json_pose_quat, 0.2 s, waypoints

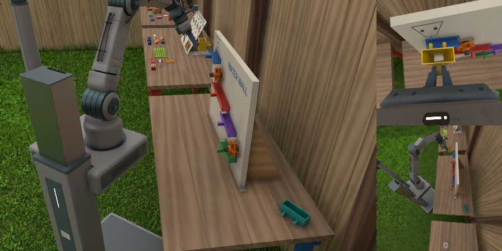R 664 -64 456, 29 -43 -85, -84 -55 -1, 13. Base. Camera -760 -836 967, 75 42 -52, 50 -87 2
{"arm": {"position": [0.664, -0.064, 0.456], "rotation": [0.125, 0.847, -0.459, 0.239], "gripper": 0.013}, "base": [0.000, 0.000, 0.000]}

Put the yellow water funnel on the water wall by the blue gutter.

{"arm": {"position": [0.678, -0.072, 0.463], "rotation": [0.113, 0.865, -0.425, 0.242], "gripper": 0.000}}
